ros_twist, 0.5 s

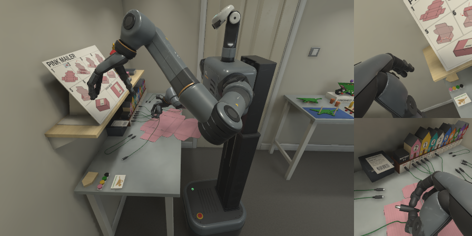R 424 -184 162, 37 25 -90, 33 -94 -13, 0, tips 18 32 108, 24 53 109, 6 45 64, -14 43 56. L 556 241 523, 0 0 -100, -100 0 0, 96, tips 17 13 122, 29 -106 123, 6 -107 125, -18 -107 121. Base. Camera 428 817 743, -13 -85 -51, -99 15 0

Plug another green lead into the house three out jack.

right_twist: {linear: {x: -0.090, y: -0.187, z: -0.005}, angular: {x: 0.03, y: 0.04, z: -0.28}}
right_gripper: {position: 0.000}
right_thumb: {thumb_x: 0.000, thumb_y: -0.003, thumb_z: 0.002}
right_index: {index_x: 0.000, index_y: 0.004, index_z: 0.003}
right_middle: {middle_x: 0.000, middle_y: 0.000, middle_z: 0.000}
right_ring: {ring_x: 0.000, ring_y: 0.000, ring_z: 0.000}
left_twist: {linear: {x: 0.000, y: 0.000, z: 0.000}, angular: {x: 0.00, y: 0.00, z: 0.00}}
left_gripper: {position: 0.096}
left_thumb: {thumb_x: 0.000, thumb_y: 0.000, thumb_z: 0.000}
left_index: {index_x: 0.000, index_y: 0.000, index_z: 0.000}
left_middle: {middle_x: 0.000, middle_y: 0.000, middle_z: 0.000}
left_ring: {ring_x: 0.000, ring_y: 0.000, ring_z: 0.000}
cmd_vel: {linear: {x: 0.000, y: 0.000}, angular: {z: 0.000}}
